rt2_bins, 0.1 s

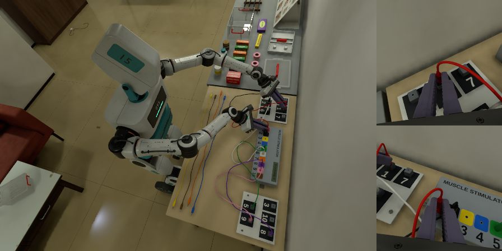R 680 131 72, 75 18 -64, 23 -97 0, 11. L 770 321 52, 71 -30 -64, -39 -92 -1, 11. Base. Camera 594 -500 1129, -28 45 -85, 95 28 -17

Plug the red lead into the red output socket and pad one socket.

0 128 128 128 129 128 128 254 128 128 128 128 127 128 255 128 128 128
